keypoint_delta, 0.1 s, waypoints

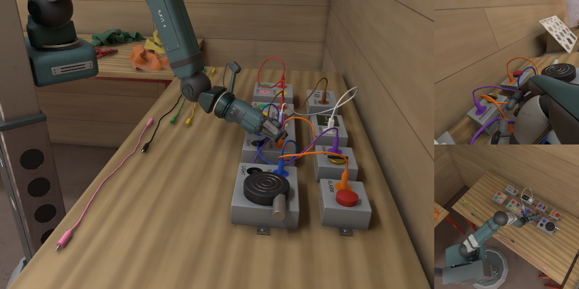R 157 399 832, 87 47 17, 19 0 -98, 11, tips 18 29 107, 17 65 108, 7 43 74. Base. Camera 481, 0 46 89, 100 0 0

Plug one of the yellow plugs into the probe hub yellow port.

R445464508500497504502497495t500498500i500502500m500500500 B500500500
